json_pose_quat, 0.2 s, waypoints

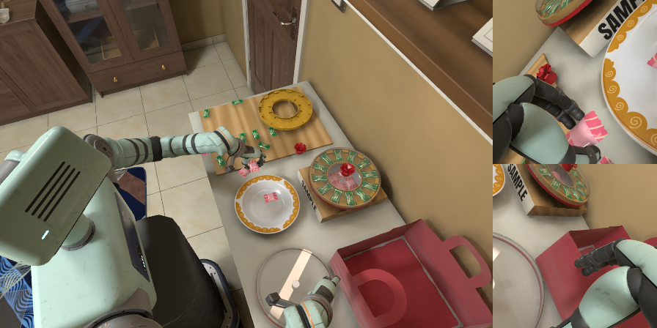R 431 -280 181, 0 0 -100, 94 34 0, 81, tips 13 -10 103, 18 89 104, 3 90 105. L 488 195 66, 0 1 -100, -99 12 1, 30, tips 12 -19 104, 18 -61 105, 3 -61 105. Base. Camera 259 -331 955, 20 51 -84, 90 -43 -5
{"right": {"position": [0.431, -0.280, 0.181], "rotation": [0.001, -0.574, -0.819, 0.001], "gripper": 0.081, "thumb": [0.013, -0.010, 0.103], "index": [0.018, 0.089, 0.104], "middle": [0.003, 0.090, 0.105]}, "left": {"position": [0.488, 0.195, 0.066], "rotation": [0.002, -0.663, 0.748, 0.005], "gripper": 0.030, "thumb": [0.012, -0.019, 0.104], "index": [0.018, -0.061, 0.105], "middle": [0.003, -0.061, 0.105]}, "base": [0.000, 0.000, 0.000]}

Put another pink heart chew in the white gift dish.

{"right": {"position": [0.430, -0.280, 0.181], "rotation": [0.001, -0.574, -0.819, 0.000]}, "left": {"position": [0.489, 0.133, 0.066], "rotation": [0.000, -0.657, 0.754, 0.004], "gripper": 0.015, "thumb": [0.013, -0.027, 0.102], "index": [0.018, -0.055, 0.104], "middle": [0.003, -0.058, 0.104]}}
